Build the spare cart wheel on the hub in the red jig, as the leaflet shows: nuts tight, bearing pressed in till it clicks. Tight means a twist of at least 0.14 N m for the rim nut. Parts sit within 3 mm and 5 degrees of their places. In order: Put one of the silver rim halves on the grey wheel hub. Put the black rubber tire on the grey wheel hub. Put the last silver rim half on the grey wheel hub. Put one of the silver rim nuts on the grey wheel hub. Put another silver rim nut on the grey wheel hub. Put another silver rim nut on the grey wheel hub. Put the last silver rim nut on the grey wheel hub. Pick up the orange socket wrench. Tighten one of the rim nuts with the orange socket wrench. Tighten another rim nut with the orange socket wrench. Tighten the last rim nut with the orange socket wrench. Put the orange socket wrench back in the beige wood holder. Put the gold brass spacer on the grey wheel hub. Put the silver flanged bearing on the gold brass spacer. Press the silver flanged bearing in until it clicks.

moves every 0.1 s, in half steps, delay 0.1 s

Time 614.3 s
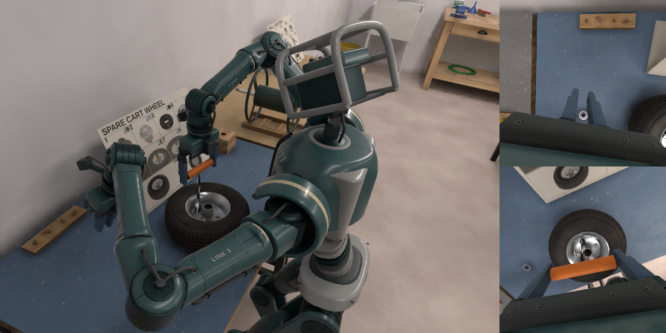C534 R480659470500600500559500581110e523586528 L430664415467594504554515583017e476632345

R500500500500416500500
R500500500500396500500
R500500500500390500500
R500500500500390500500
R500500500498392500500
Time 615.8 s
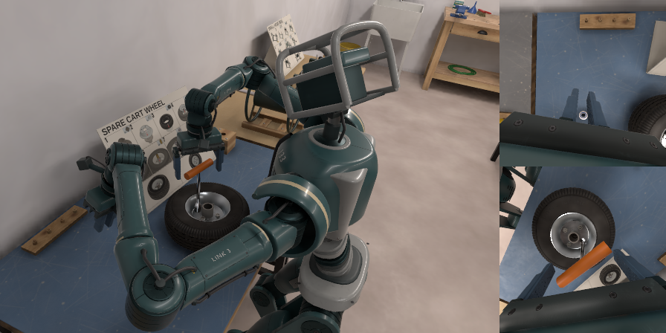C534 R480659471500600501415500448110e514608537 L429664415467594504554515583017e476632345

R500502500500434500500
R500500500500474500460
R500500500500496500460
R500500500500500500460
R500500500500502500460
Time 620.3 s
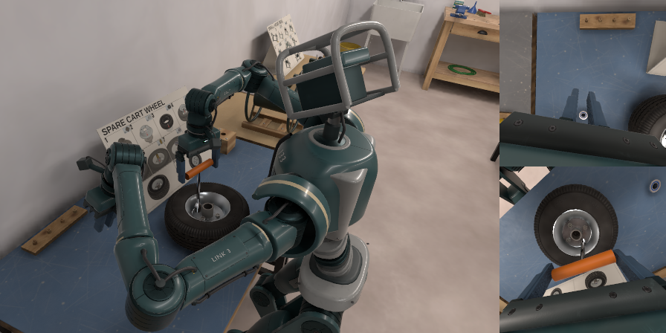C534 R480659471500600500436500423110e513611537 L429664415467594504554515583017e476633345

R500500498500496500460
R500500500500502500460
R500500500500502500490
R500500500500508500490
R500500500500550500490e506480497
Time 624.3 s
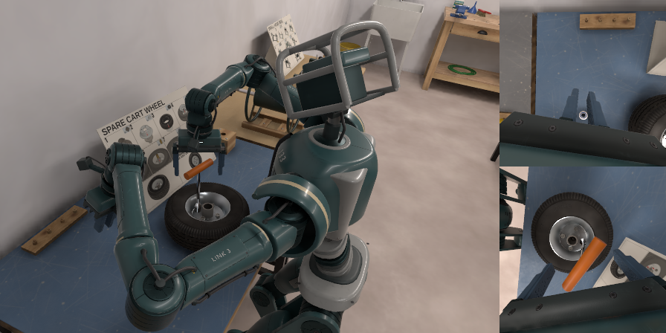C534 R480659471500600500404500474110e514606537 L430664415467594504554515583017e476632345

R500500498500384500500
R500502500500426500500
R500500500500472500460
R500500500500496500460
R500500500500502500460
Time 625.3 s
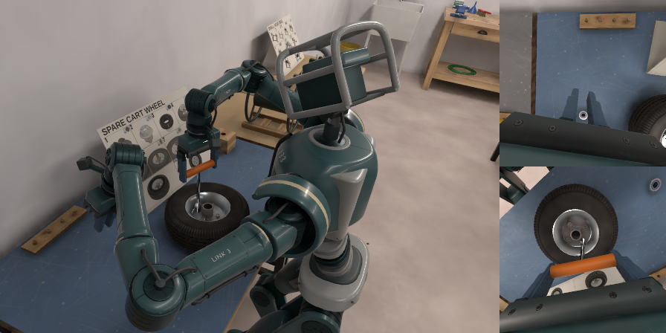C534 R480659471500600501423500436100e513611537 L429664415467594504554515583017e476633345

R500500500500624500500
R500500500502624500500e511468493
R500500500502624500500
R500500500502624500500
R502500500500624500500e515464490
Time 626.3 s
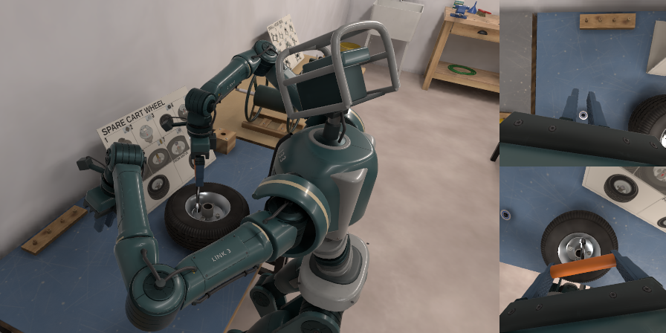C534 R480659470500600501495499600100e519594533 L429664415467594504554515583017e476632345

R502502500500618500500
R502502500502576500500
hold
R500502500500504498500
hold
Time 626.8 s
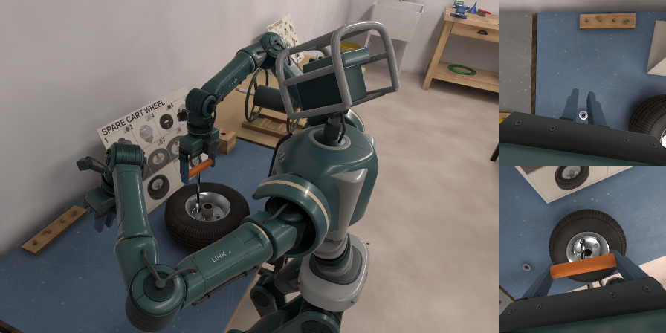C534 R480659470499600501559500581100e523587529 L430664415467594504554515583017e476633345

R500502500500500498510
hold
hold
hold
R500498500500492500500
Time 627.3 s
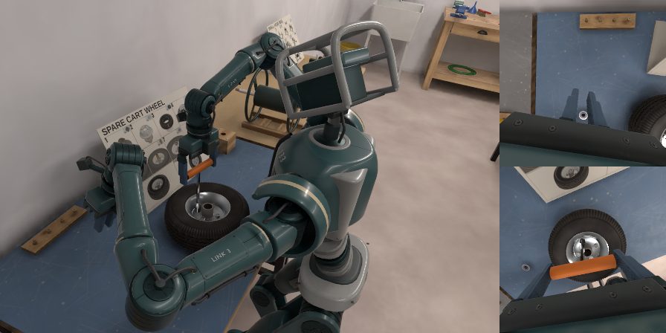C534 R480659470500600501559499581110e523587529 L429664415467594504554515583017e476633345

R500498500498450500500
R500500500498404500500
R500500500498382500500
R500500500500378502500
R500500500500376502500
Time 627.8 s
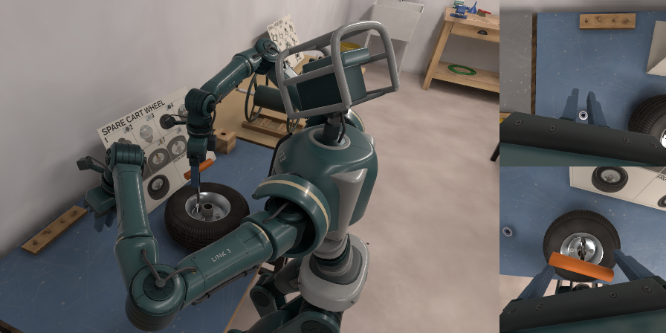C534 R480659470500600500496500600110e520593532 L429664415467594504554515583017e476633345

R500500500500374500500
R498500500498376500500e487530511
R500500500498378500500
R502500500500376500500
R500500500500376500500
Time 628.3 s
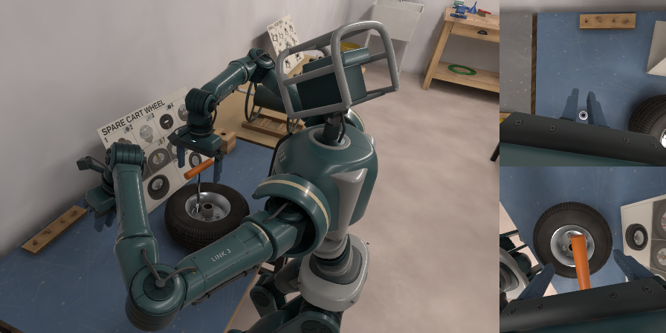C534 R480659471500600500408500540110e516601536 L430664415467594504554515583017e476632345

R498500498500376500500
R500500500500376500500
R502500500500376500500e492524503
R500500500498384500500
R500500500498426500500
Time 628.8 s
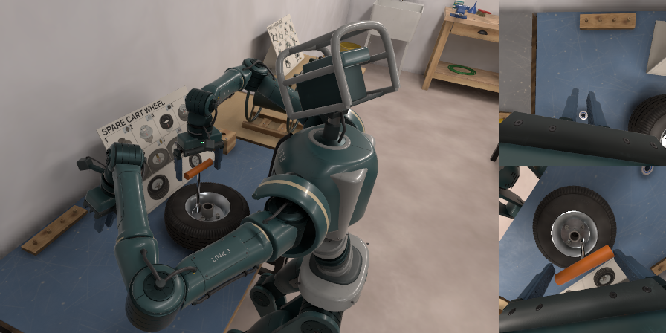C534 R480659471500600501424500436110e513610537 L430664415467594504554515583017e476633345

R500502500500472500460
R500500500502496500460
R500500500500500500460
R500500500500500500490
R500500500500508500490
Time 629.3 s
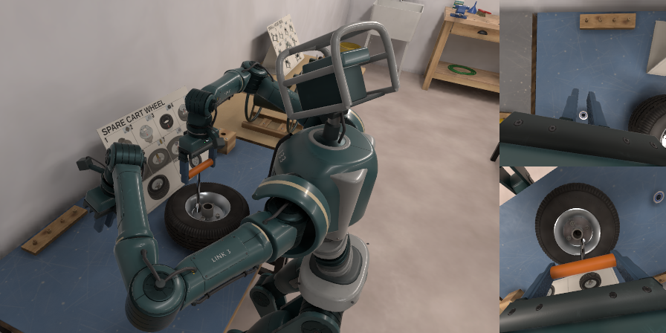C534 R480659471500600500440500420100e513612537 L429664415467594504554515583017e476633345

R500500500500550500490
R500500500500596500500
R500500500500620500500e510470497
R500500500502624500500
R500500500502624500500
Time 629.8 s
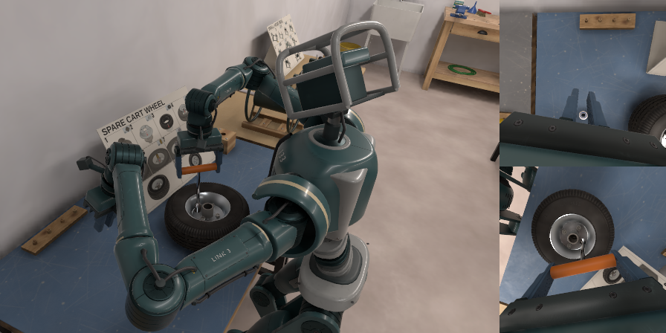C534 R480659471500600500403500475100e514608537 L429664415467594504554515583017e476633346

R500500500502624500500
R500500500502626500500e513464491
R500500500502624498500
R502500500500622498500
R502500502500624500500
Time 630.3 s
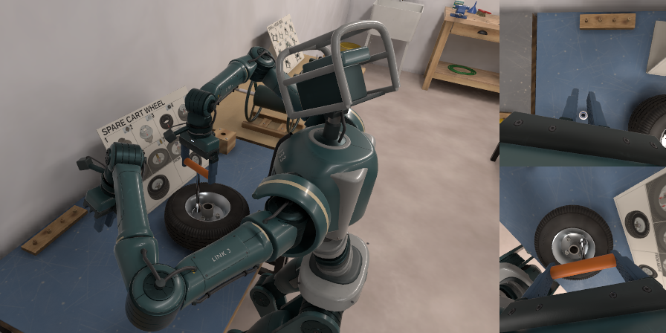C534 R480659470500600501435499576100e517600535 L429664415467594504554515583017e476632345

R502500500500624500500e518462484
R500500500502624498500
R500500500502626498500
R500500500500616498500
R502500500500574500500
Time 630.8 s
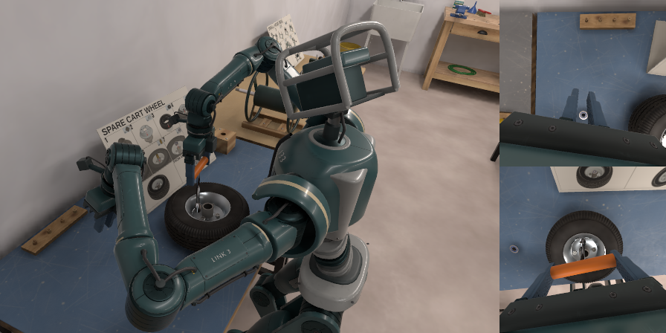C534 R480659471500600501540500592100e521591531 L429664415467594504554515583017e476633345

hold
R500500500
R500500500500500498500
hold
R500500500500500500510
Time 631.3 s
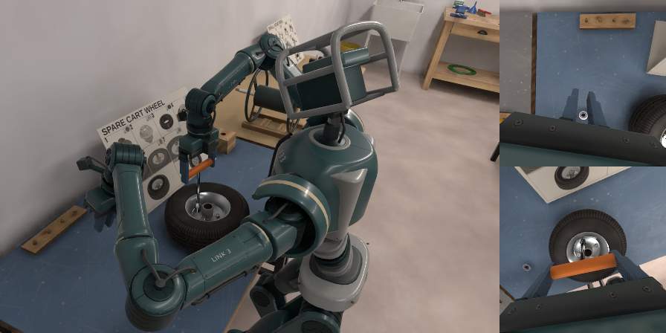C534 R480659470500600501559500581100e522588530 L429664415467594504554515583017e476633345

hold
hold
hold
R500500500500492498500
R500500500500456498500
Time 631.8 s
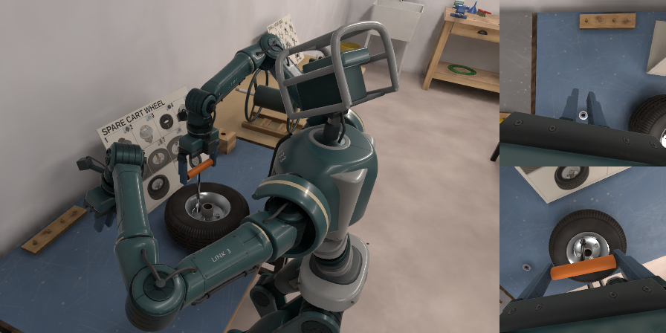C534 R480659471500600501559500581110e522588530 L430664415467594504554515583017e476633345

R500500500500416500500e489520513
R500500500498396502500
R500500500498390500500
R500500500500390500500
R500500500500390500500
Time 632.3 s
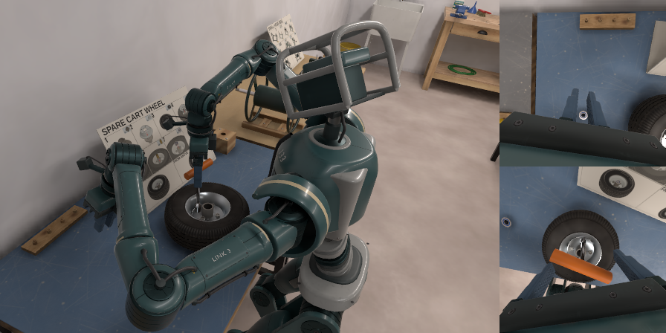C534 R480659471500600500484500599110e519594533 L430664415467594504554515583017e476632345

R500500500500392500500
R500500500498392500500e489526509
R500500500498392500500
R500500500500392500500
R500500500500390502500
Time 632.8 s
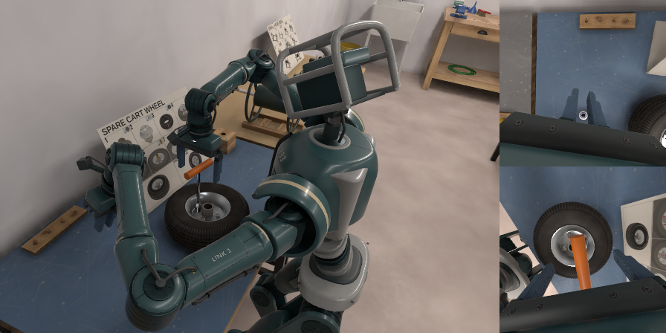C534 R480659471500600500409500542110e516602536 L429664415467594504554515583017e476632345

R500500498498390500500
R500502500498390500500
R500502500500392500500e492520501
R500500500500392500500
R500498498500398500500
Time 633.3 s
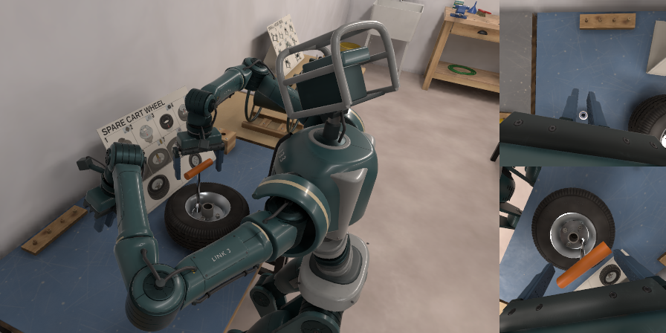C534 R480659471500600501415500448110e513609537 L429664415467594504554515583017e476632345

R500500500500434500500
R500500500500474500460
R500500500500496500460
R500500500500500500460
R500500500500500500490
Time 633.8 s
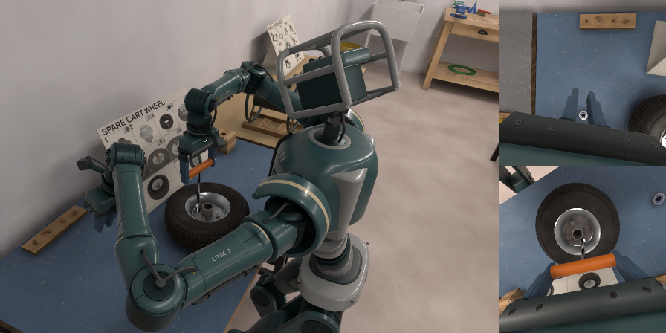C534 R480659471500600501442501419100e512612537 L430664415467594504554515583017e476632345

R500500500500510500490
R500500500500550500490
R500500500500596500500
R500500500502620500500e510472497
R500500500502624500500
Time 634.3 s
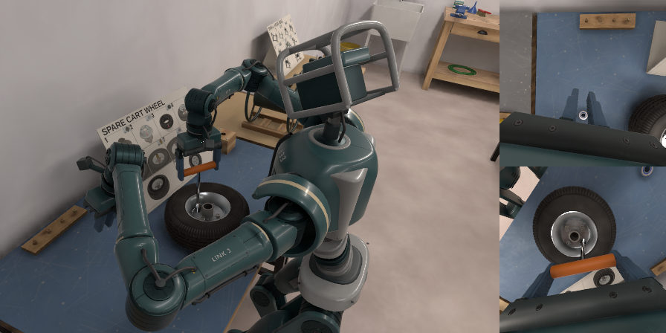C534 R480659471500600500412500453100e513610537 L429664415467594504554515583017e476632345

R500500500502624500500
R500502500502626500500e514466495
R502502500502624500500
R502502500502624500500
R502502500500624498500
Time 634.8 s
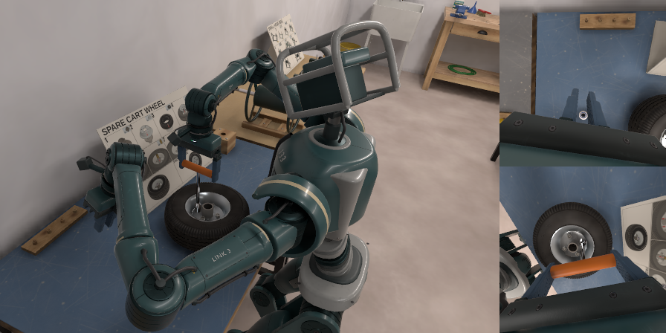C534 R480659470499600501419499559100e516602536 L430664415467594504554515583017e476632345

R500502502500624498500e515464486
R502502500500626498500
R502502500502626498500
R502502500502624498500
R500502500500618498500
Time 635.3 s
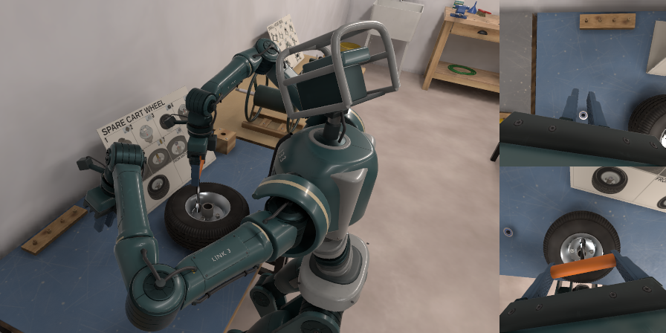C534 R480659471499600501518500598100e520593533 L429664415467594504554515583017e476632345

R500502500500574498500
R500502500500530498500
hold
R500502500500500500500
hold
